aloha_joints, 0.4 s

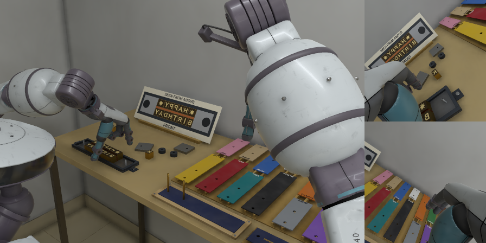R joints 162 62 -61 109 -89 110 -133, 651 -320 287, 0 0 -100, 100 0 0, 119, tips 21 -14 152, 30 130 154, 6 130 155. L joints 153 57 -75 134 79 -102 71, 642 182 64, 0 12 -99, -100 0 0, 84, tips 21 13 152, 22 -129 153, 9 -54 93. Torso joints 79. Base. Camera 25 -616 562, 71 59 -38, 64 -77 1
[2.674, 0.986, -1.306, 2.335, 1.380, -1.776, 1.236, 0.70, 0.021, 0.013, 0.152, 0.022, -0.129, 0.153, 0.009, -0.054, 0.093, 2.835, 1.076, -1.061, 1.908, -1.545, 1.922, -2.329, 1.00, 0.021, -0.014, 0.152, 0.030, 0.130, 0.154, 0.006, 0.130, 0.155, 0.079, 0.000, 0.000, 0.000]

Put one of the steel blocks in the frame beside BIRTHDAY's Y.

[2.652, 1.004, -1.292, 2.297, 1.369, -1.747, 1.278, 0.64, 0.021, 0.009, 0.153, 0.022, -0.119, 0.155, 0.009, -0.054, 0.093, 2.835, 1.075, -1.061, 1.908, -1.546, 1.922, -2.328, 1.00, 0.021, -0.014, 0.152, 0.030, 0.130, 0.154, 0.006, 0.130, 0.155, 0.079, 0.000, 0.000, 0.000]
